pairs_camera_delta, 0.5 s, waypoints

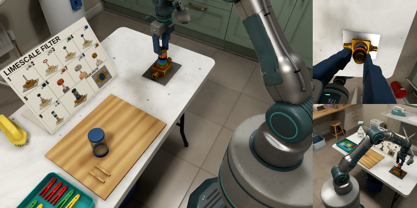R 37 -259 1194, 4 62 78, 66 -60 45, 35. Base. Camera 876, 0 -65 -76

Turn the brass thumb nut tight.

position x=-2 y=-4 z=+4 rotation rx=-0.2 ry=-11.3 rz=-13.2 | base forward=+0 left=+0 turn_left=+0.0
